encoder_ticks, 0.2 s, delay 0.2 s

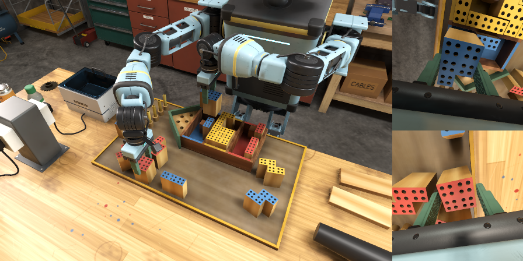R joints 105 24 -103 54 -82 80 -65, 622 -235 92, 0 0 -100, 100 8 0, 64. L joints 112 -11 -90 96 98 -87 16, 286 -145 177, -1 -1 -100, 100 0 -1, 54. Torso joints 489. Base. Camera 1028 187 800, -63 -33 -71, -45 89 -2
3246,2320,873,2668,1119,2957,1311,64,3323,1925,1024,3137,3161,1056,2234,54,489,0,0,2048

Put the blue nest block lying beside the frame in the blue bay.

3246,2320,873,2668,1119,2957,1311,64,3300,1924,1001,3141,3138,1073,2236,43,489,0,0,2048
